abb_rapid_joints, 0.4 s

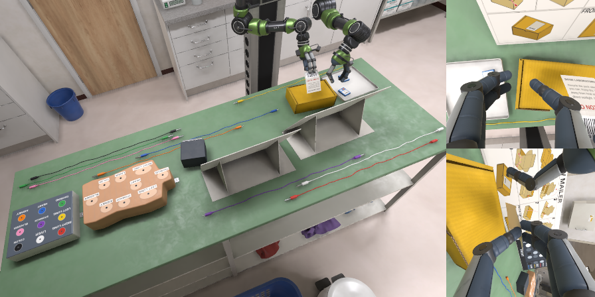R joints -42 -8 111 -20 -87 49, 497 -32 188, 90 -15 -41, 40 -6 91, 0, tips 0 -6 144, 12 7 146, -12 6 146. L joints -8 14 91 40 -92 91, 579 76 153, 21 -4 -98, -16 -99 0, 30, tips 0 24 146, 12 -23 147, -12 -23 147. Torso joints 787. Base. Camera 1401 -783 1078, -57 14 -81, 36 93 -9
T_ROB_R: MoveAbsJ [-41.9,-8.1,111.4,-20.3,-86.6,49.3], vmax, fine, tool0;
T_ROB_R: g_MoveTo 0.0;
T_ROB_R: Set_thumb [0.0,-5.7,144.0];
T_ROB_R: Set_index [11.5,6.7,145.9];
T_ROB_R: Set_middle [-11.5,6.3,145.8];
T_ROB_L: MoveAbsJ [-8.3,13.8,90.6,40.3,-92.2,90.7], vmax, fine, tool0;
T_ROB_L: g_MoveTo 29.6;
T_ROB_L: Set_thumb [0.0,23.8,145.7];
T_ROB_L: Set_index [11.5,-22.8,146.9];
T_ROB_L: Set_middle [-11.5,-22.8,146.9];
Set_torso [786.8];
Set_base [0.0,0.0,0.0];

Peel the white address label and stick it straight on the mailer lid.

T_ROB_R: MoveAbsJ [-42.2,-8.3,111.5,-20.2,-86.4,49.4], vmax, fine, tool0;
T_ROB_R: g_MoveTo 0.2;
T_ROB_R: Set_thumb [0.0,4.6,139.5];
T_ROB_R: Set_index [11.5,-5.1,140.0];
T_ROB_R: Set_middle [-11.5,-3.7,141.0];
T_ROB_L: MoveAbsJ [-8.2,14.0,90.4,40.5,-92.3,91.0], vmax, fine, tool0;
T_ROB_L: Set_thumb [0.0,24.1,145.7];
T_ROB_L: Set_index [11.5,-22.7,147.0];
T_ROB_L: Set_middle [-11.5,-22.7,147.0];
Set_base [0.0,0.1,0.0];
